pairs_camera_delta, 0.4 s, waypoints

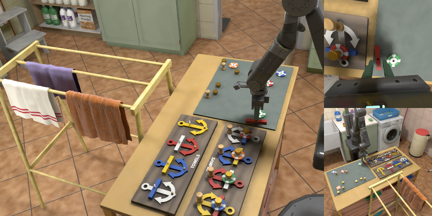R 408 28 1544, 11 76 63, 22 -64 74, 27. Base. Camera 1109, -12 -76 -64

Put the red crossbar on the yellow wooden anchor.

position x=+3 y=+22 z=+18 rotation rx=+0.0 ry=+0.4 rz=+0.3 | base forward=+0 left=+0 turn_left=+0.0
